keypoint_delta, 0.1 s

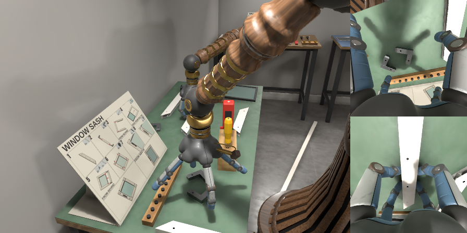R 60 636 1229, 1 100 2, -44 -2 90, 51, tips 0 -36 177, 35 3 177, 3 35 178, -35 -2 177. L 49 578 649, 0 100 0, 20 0 -98, 176, tips 0 97 179, 144 0 160, 0 -99 179, -146 0 157. Base. Camera 653, -3 46 89, 100 6 0

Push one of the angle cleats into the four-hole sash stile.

R500501499493500516507500490t502511496i481486491m486480490r515513493 L503498517551501534451500468t500495500i502500498m500511500r500500500 B500500500
